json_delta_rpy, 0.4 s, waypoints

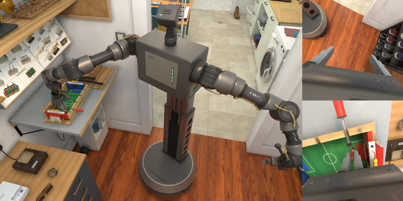R 490 -567 1019, 1 0 -100, 88 48 0, 11. L -67 710 902, -41 -17 -90, -54 84 9, 110. Base. Camera 893 562 2074, -55 -46 -70, -63 78 -2

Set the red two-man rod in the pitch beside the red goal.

{"right": {"position": {"x": -0.6, "y": -0.4, "z": -1.3}, "rotation": {"roll": -0.2, "pitch": 0.4, "yaw": 0.0}, "grip": 0.20}, "left": {"position": {"x": -0.5, "y": -0.3, "z": 0.2}}}
